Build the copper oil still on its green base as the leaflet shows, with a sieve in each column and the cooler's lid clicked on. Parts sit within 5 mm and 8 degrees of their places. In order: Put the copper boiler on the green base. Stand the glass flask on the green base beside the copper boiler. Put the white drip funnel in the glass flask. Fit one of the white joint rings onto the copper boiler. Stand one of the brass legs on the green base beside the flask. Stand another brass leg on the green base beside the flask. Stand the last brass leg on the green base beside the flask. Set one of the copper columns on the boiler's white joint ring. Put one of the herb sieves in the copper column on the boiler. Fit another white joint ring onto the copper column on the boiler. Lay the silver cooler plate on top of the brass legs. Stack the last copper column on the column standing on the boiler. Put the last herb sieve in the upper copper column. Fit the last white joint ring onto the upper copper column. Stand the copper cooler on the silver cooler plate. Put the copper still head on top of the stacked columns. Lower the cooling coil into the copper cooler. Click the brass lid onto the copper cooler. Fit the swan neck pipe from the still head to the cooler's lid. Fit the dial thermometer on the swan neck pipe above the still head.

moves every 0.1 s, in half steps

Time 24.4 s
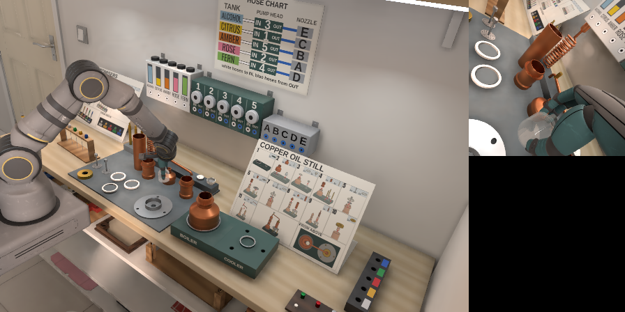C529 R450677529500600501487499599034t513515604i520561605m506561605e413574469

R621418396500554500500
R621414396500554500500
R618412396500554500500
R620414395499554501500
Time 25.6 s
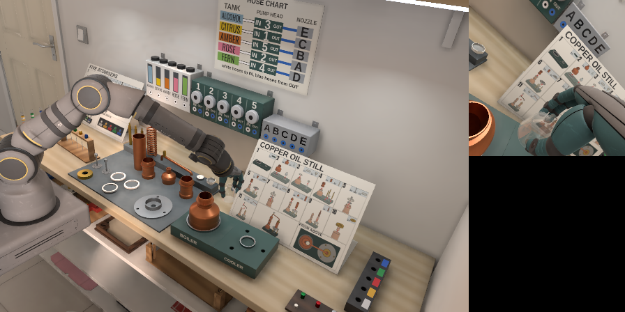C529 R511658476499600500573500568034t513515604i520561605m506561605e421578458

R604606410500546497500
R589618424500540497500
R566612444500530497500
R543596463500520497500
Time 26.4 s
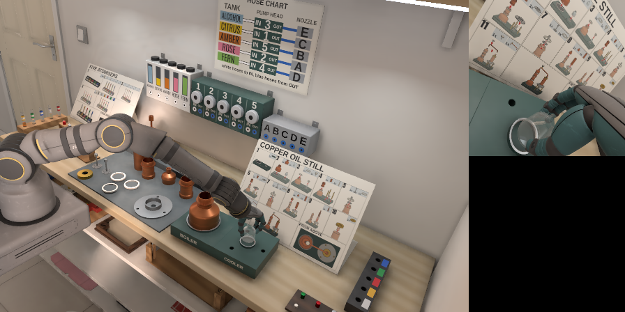C529 R527681463500600500587500549034t513515604i520561605m506561605e435601454

hold
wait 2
R500502500501500501500
R500506500504500501500
R500510500
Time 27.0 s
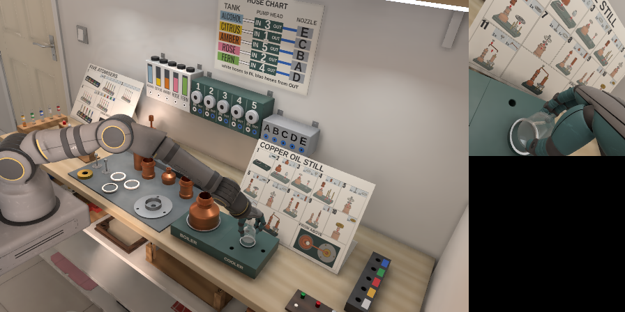C529 R527681463500600501587499549034t513515604i520561605m506561605e435601454

R500512500
R500512500
R500512500
R500512500
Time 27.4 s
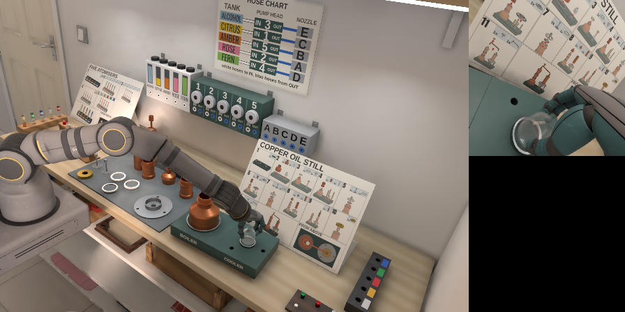C529 R527684463500600502587499549034t513515604i520561605m506561605e436603453

R500510500
R500510500
R499510501
R499508501
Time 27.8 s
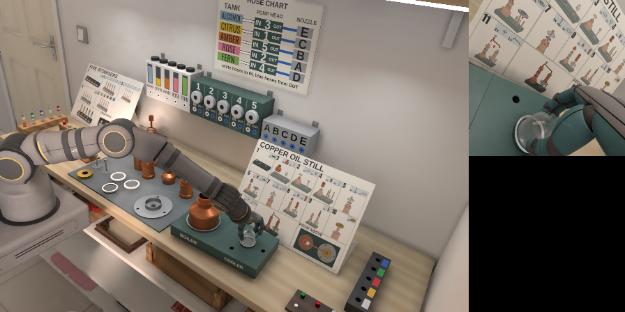C529 R527685463500600502587499549034t513515604i520561605m506561605e436604453

hold
hold
hold
Rt500507499i500496499m500496499
Rt500499500i500499500m500499500
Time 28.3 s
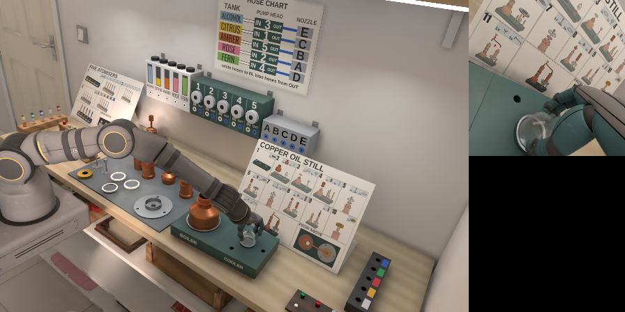C529 R527686463500600502587499549035t513514604i520561605m506561605e436604453

Ri500501500m500501500
Rt500499500i500502500m500502500
Rt500499500i500503500m500503500
Rt500498500i500503500m500503500
Rt500493500i500508500m500508500
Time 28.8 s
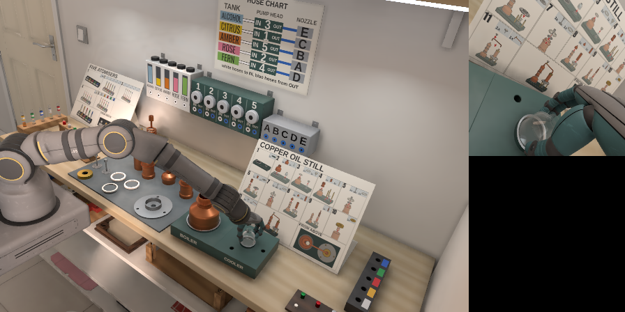C529 R527686463500600502587499549041t513511605i520564605m506565605e436604453

Rt500495500
Rt500497500
hold
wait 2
R500474500t500503500i500499500m500499500
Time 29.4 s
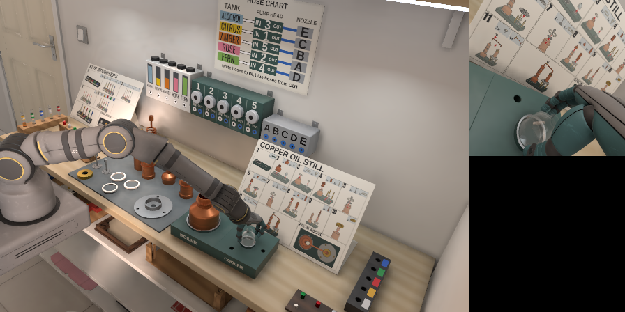C529 R527686463500600502587499549051t512507605i520571605m506571605e436604453

R500450500t501508500i500497500m500496500
R496424502t500503500i500499500m500499500
R488410505500498500500t500499500i500499500m500499500
R461408517500494500500t500497500
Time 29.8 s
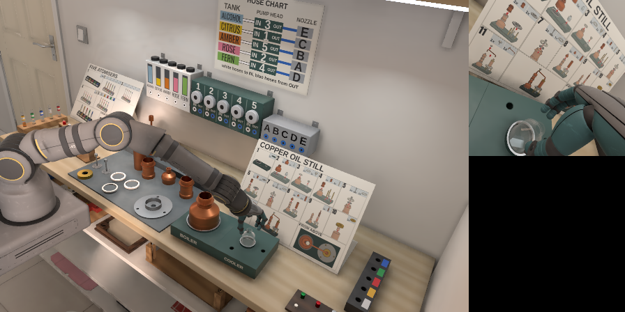C529 R527677463500600502587499549045t513511605i520569605m506569605e434598453

R432412531500488500500t500498500e447400520
R400422553499480501500
R377430570499476501500
R366440587499472501500
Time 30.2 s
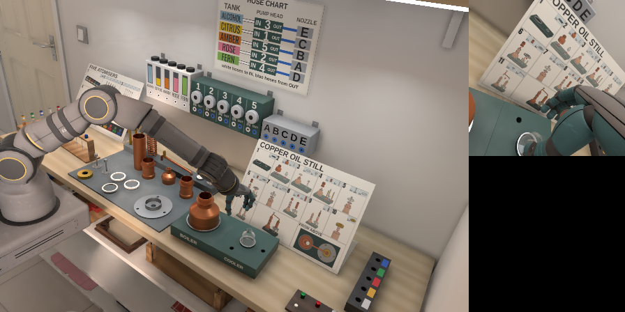C529 R514664469501600502583498556047t513510605i520569605m506569605e424581456

R366450603499470501500
R378468619499470501500
R392488634499470501500
R414516643499470501500
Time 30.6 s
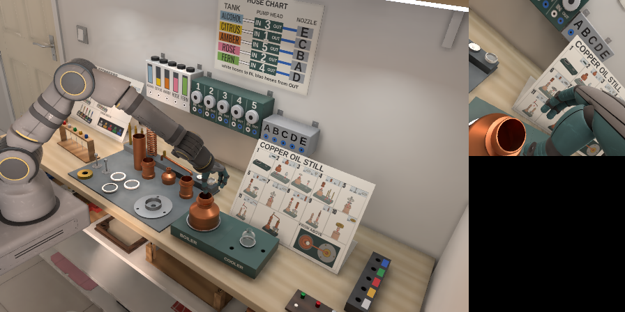C529 R494657487501600501573499568047t513510605i520569605m506569605e411569459

R436544651499470501500
R460566654499472501500
R481578654499472501500
R501578656500472500500
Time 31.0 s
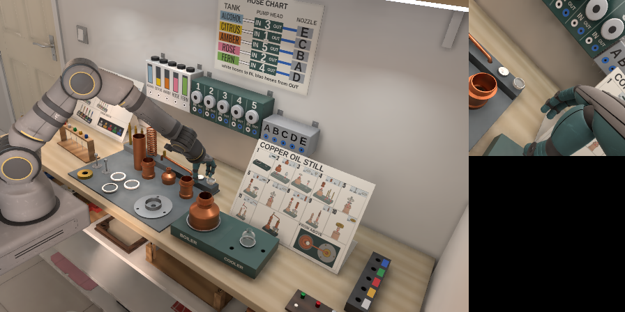C529 R486666511500600500561500579047t513510605i520569605m506569605e413573467

R515572658500472500500
R531564653501474499500
R535558641501476499500
R532558609501480499500
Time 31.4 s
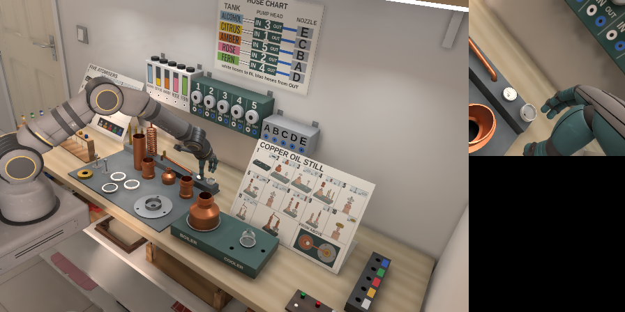C529 R490676534499600500549501587047t513510605i520569605m506569605e420589479

R523558574501486499500
R514544539
hold
hold
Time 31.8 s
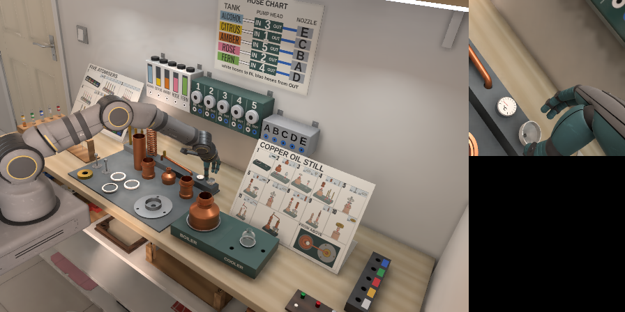C529 R492684544499600500544500590047t513510605i520569605m506569605e424601484

hold
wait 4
R503498500
hold
hold
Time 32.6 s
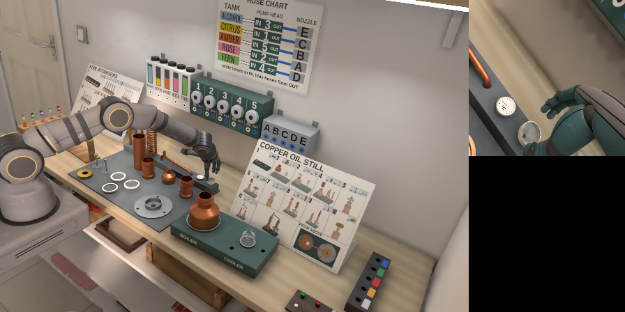C529 R493684544500600500544500590047t513510605i520569605m506569605e424602484

hold
R500522497
R500542494497498500500
R500542494
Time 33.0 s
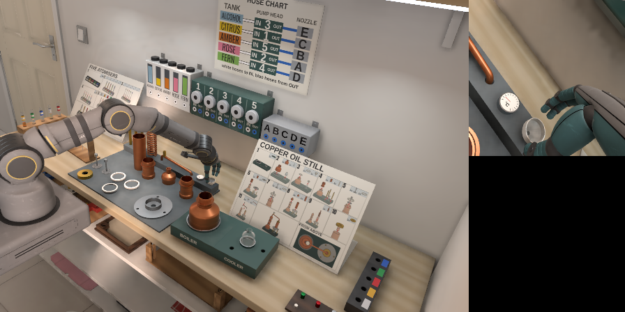C529 R493688543500600500544500590047t513510605i520569605m506569605e425603484

hold
R500510500500500500500
hold
hold
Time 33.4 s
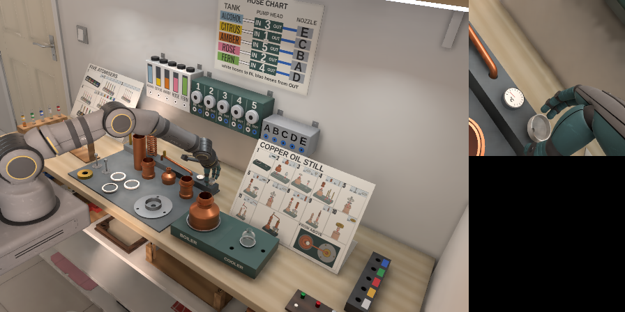C529 R493690543500600499543501590047t513510605i520569605m506569605e425606484

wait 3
Rt500505500i500495500m500495500
hold
Rt500505500i500495500m500495500
Rt500504500i500495500m500495500
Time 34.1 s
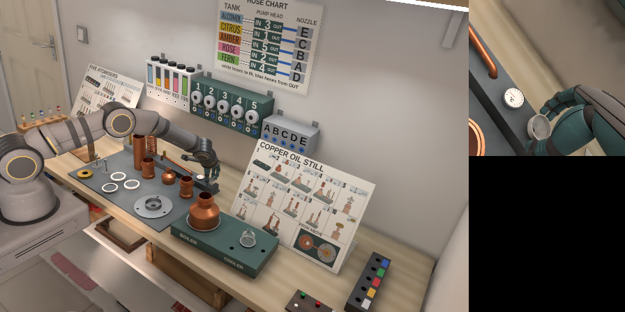C529 R493690543500600499543501590038t513514605i520564606m506564605e425606484

Rt500504500i500495500m500495500
Rt500504500i500494500m500495500
Rt500504500i500494500m500495500
Rt500499500i500496500m500495500
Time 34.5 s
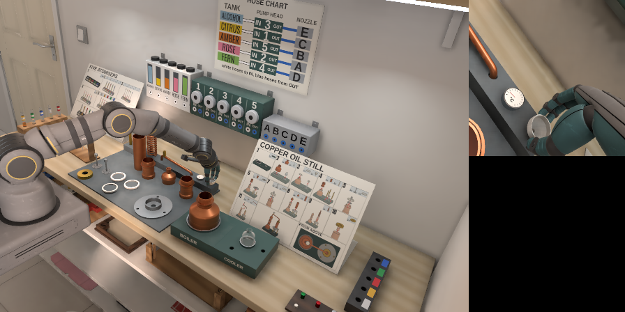C529 R493690543500600499543501590031t513516605i520559606m506559606e425606484

Rt500504499i500498499m500498499
Rt500509498i499497498m499498498
Rt501513497i499496498m499497498
Rt501512498i499495499m500496499
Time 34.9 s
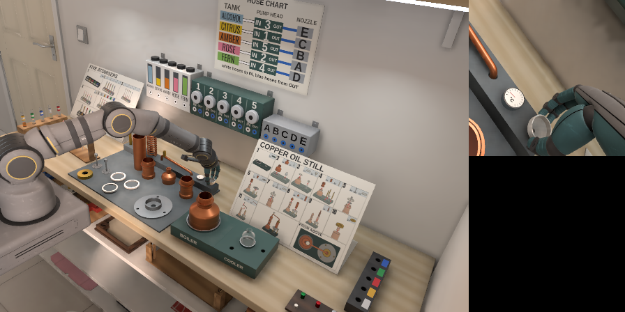C529 R493690543500600499543501590029t513517604i520559605m505559605e425606484

Rm500495499
Ri499494499
Rt501510498
hold
hold
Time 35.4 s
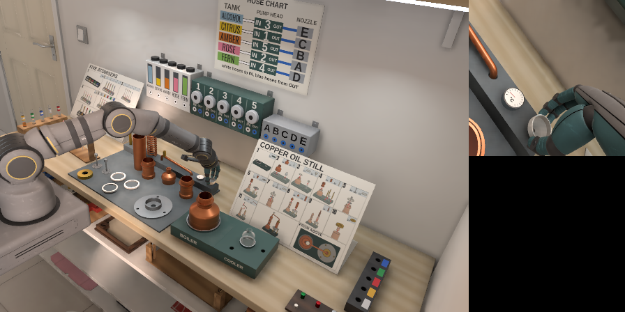C529 R493690543500600499543501590029t513518604i520559605m505559605e425606484

R501474499
R500450497
R498424496e480450501
R493412486500502500500
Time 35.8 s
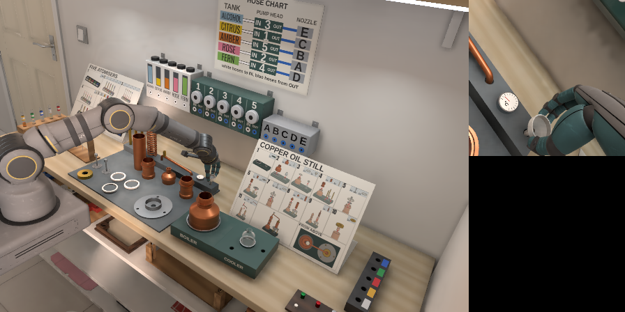C529 R493684543500600499543501590029t513518604i520559605m505559605e424602484

R485414457500508500500
R474422424500514500500
R466430387500520500500
R462432362500524500500
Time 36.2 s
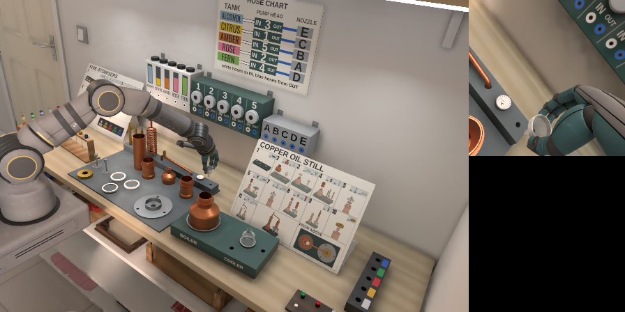C529 R491673536500600500547500588029t513518604i520559605m505559605e419586479

R468428349499526501500
R478420347499526501500
R496416347499526501500
R513416346499528501500
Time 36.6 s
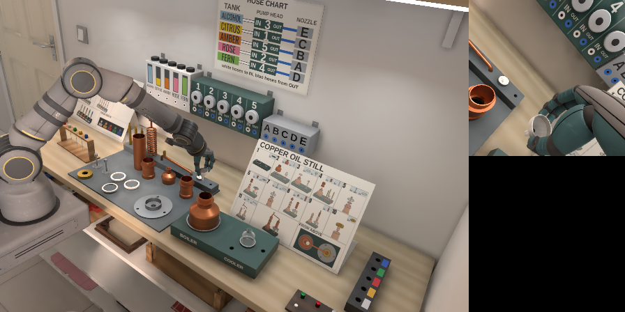C529 R486659510501600500560500580029t513518604i520559605m505559605e410570467

R536432348500528503500
R559452349500530503500
R583482358499530501500
R604506365499530501500e557540487
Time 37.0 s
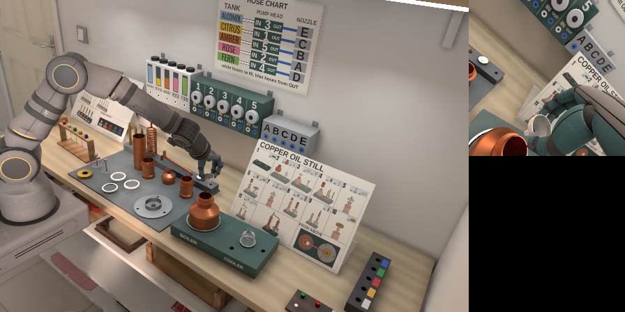C529 R494651487500600500572500569029t513518604i520559605m505559605e408567460

R620528379499530501500
R631540394500530500500
R632554411499528499500
R625564429500526497500
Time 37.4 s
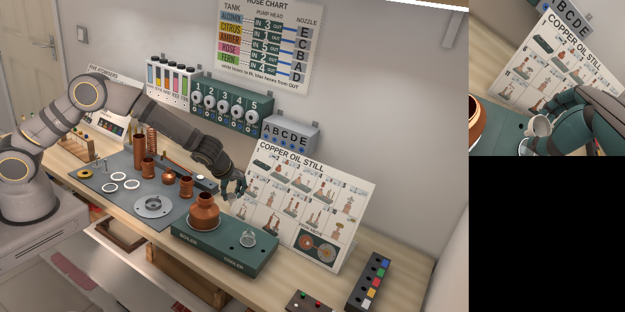C529 R511655471499600500581501558029t513518604i520559605m505559605e422579458

R598570450500518497500
R566568470500512497500t500510498
R536548486
R515528495
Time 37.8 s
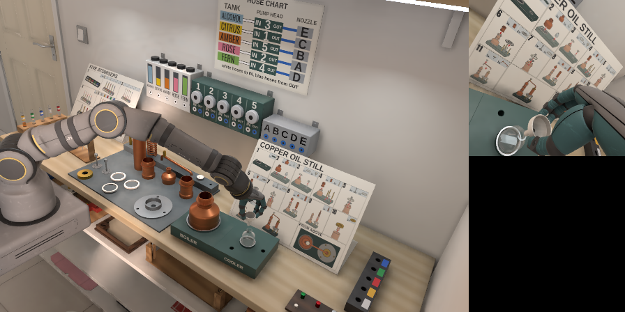C529 R526665463499600500587501550029t513518604i520559605m505559605e432593456

R506510500
hold
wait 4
R500498503
hold
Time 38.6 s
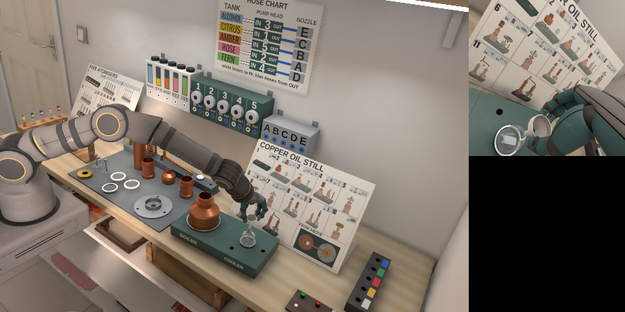C529 R527667462500600500587500549029t513518604i520559605m505559605e432594455

hold
R499500501
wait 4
R500504503500500503500
R500508503499500504500
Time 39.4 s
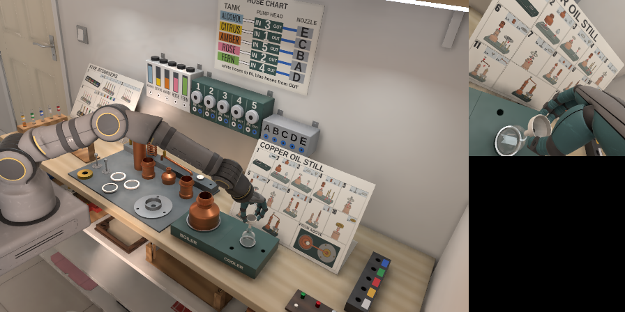C529 R527668463499600500587501549029t513518604i520559605m505559605e432594455

R500510503
R501508501
R501508501
R500508500
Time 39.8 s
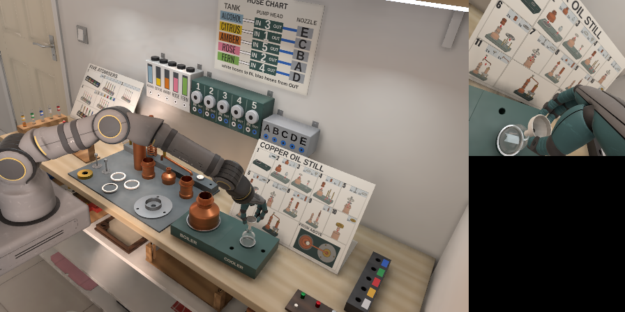C529 R527669463498600499587502549029t513518604i520559605m505559605e433596456

R500506500
R499506501
R499506501
R499506501
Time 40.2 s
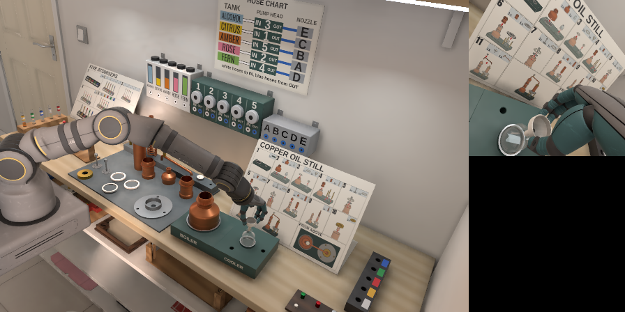C529 R527670463498600499587502549029t513518604i520559605m505559605e433597456

R500506500
R500506500
R500508500
R500512500
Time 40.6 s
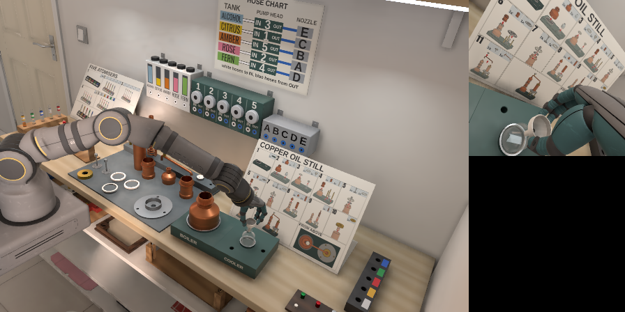C529 R527672463498600499587502549029t513518604i520559605m505559605e433597456

R500514500
R500514500
R500514500
R500512500
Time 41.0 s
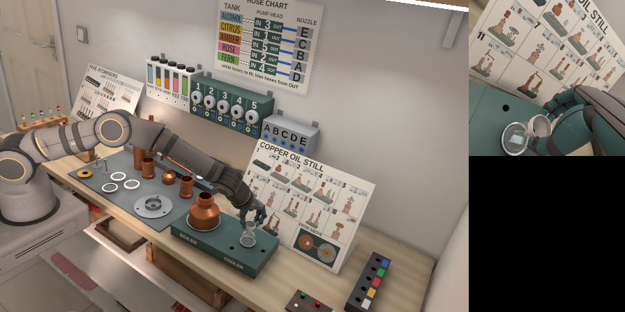C529 R527674463498600499587502549029t513518604i520559605m505559605e434598455

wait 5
R499502501
hold
hold
hold
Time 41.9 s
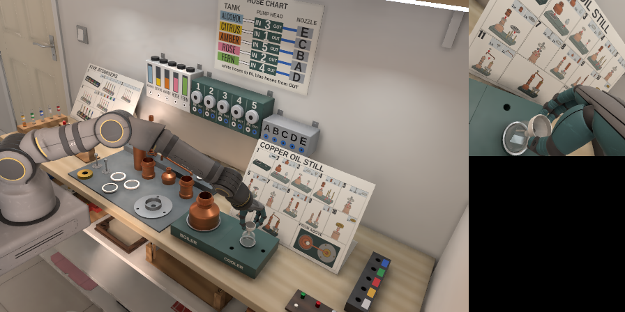C529 R527675463498600499587502549028t512518604i520559605m505559605e434598455

R500502500t500505499i500497499m500497499
Rt501500500i500500501m500499500
Rt500499500i500501500m500501500
Rt500499500i500502500m500502500
Rt500498500i500502500m500503500
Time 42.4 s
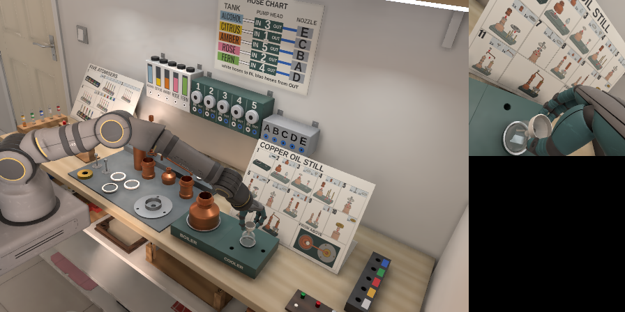C529 R527675463498600499587502549032t513516604i520560605m505560605e434599455

Rt500498500i500503500m500503500
Rt500494500i500507500m500507500
Rt500495500
Rm500505500
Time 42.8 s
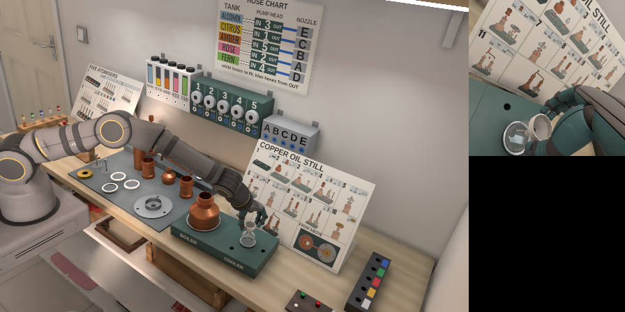C529 R527675463498600499587502549043t513511604i520567605m505567605e434599455

hold
Ri500501500
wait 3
R489472509500496500500t500495500i500505500m500505500
R471446520500490500500t500489500i500511500m500511500
R437424543500478500500t500488500i500512500m500512500
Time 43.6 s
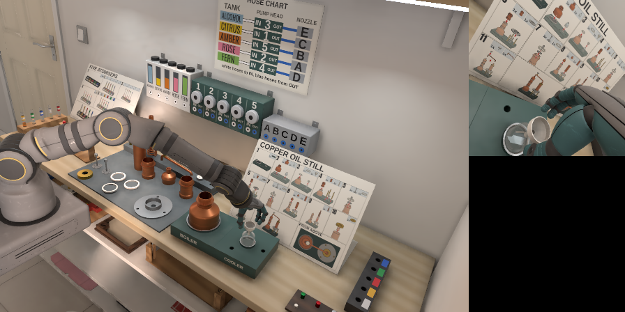C529 R526672464498600499586502551054t512506605i520573606m505573605e433596456

R403420567501466501500
R374430588501456501500e422388519
R357444601501448501500
R346462607501444501500
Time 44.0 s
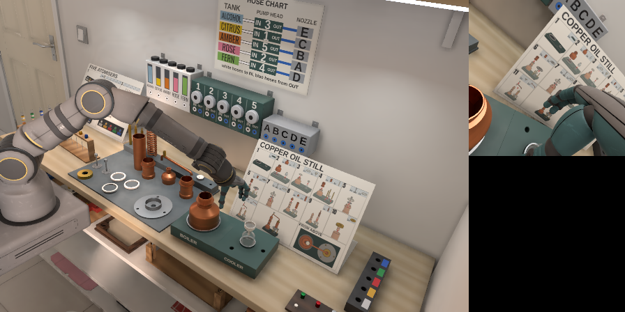C529 R509660475499600499574501567071t512498604i520581605m505581605e422579458

R341478610501442501500
R341496610501442501500
R341514610500442500500
R342534609500442500500
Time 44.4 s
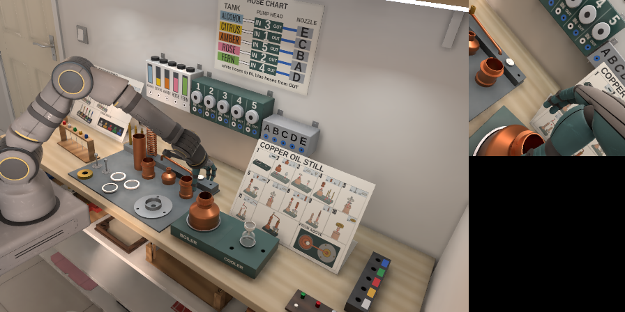C529 R487658490499600500554501584071t512497604i520581605m505581605e410568459

R346552607501444501500
R350566603501444501500
R355578601500446503500
R357584598501448501500
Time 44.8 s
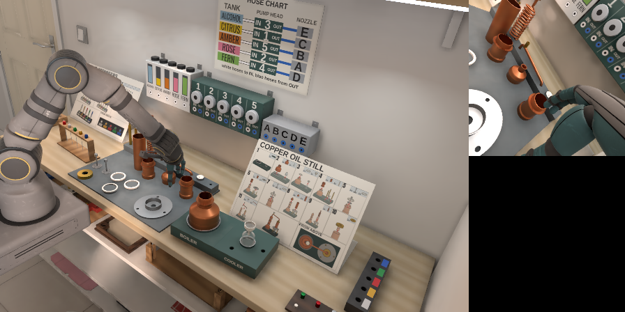C529 R461668509500600500522500598071t512497604i520581605m505581605e407566461

R357586598500448500500e520526541
R356582599500448500500
R353574600500448500500
R354562598501448501500
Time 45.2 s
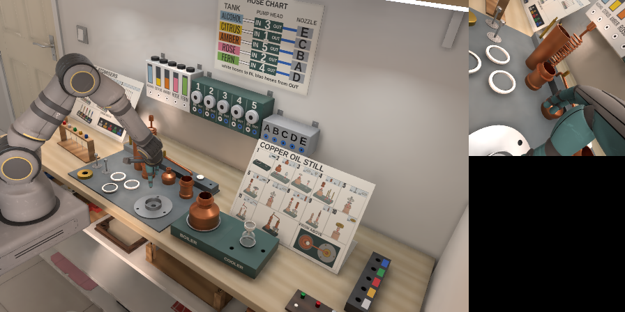C529 R438681525500600499494501600071t512497604i520581605m505581605e410571467

R362554592501450501500
R391554575501460501500
R425556551503472500500
R459542528
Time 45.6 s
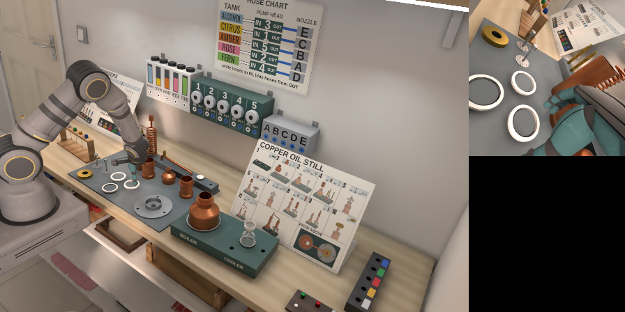C529 R419690538500600500470500596071t512497604i520581605m505581605e413577476

R481524512
R493508505500498500500
hold
hold
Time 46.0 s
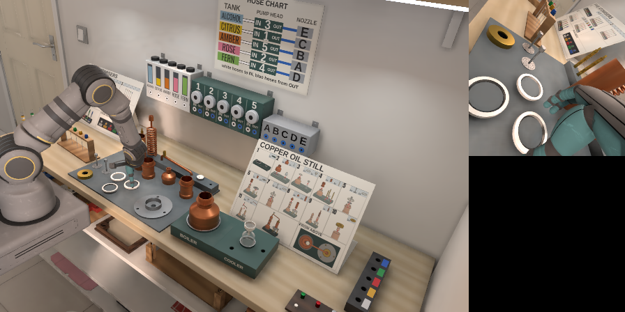C529 R417693539500600500468500595071t512497604i520581605m505581605e414580477

hold
R501522501
R500540503
R500540503
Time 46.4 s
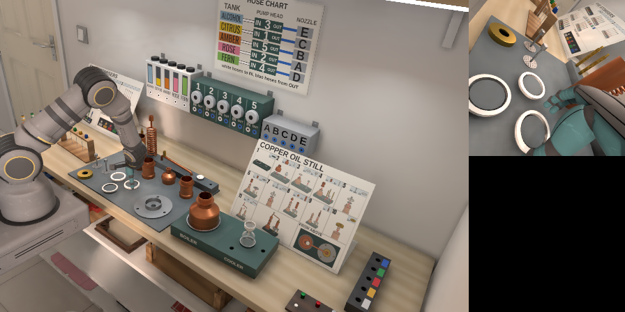C529 R417696540500600500468500595071t512497604i520581605m505581605e416582477

R501524501
hold
hold
hold
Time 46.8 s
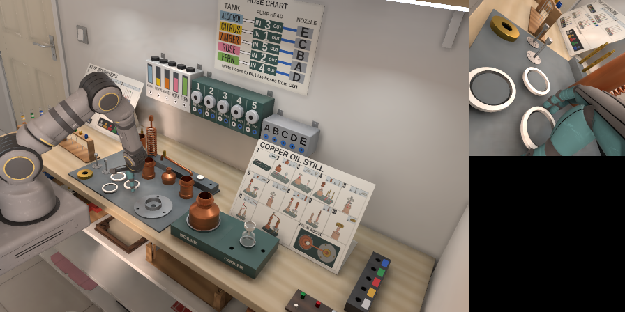C529 R417699540500600500468500595071t512497604i520581605m505581605e418584478

R500500500
hold
Rt500505500i500495500m500495500
hold
Rt500505500m500495500
Rt500505500i500495500m500495500
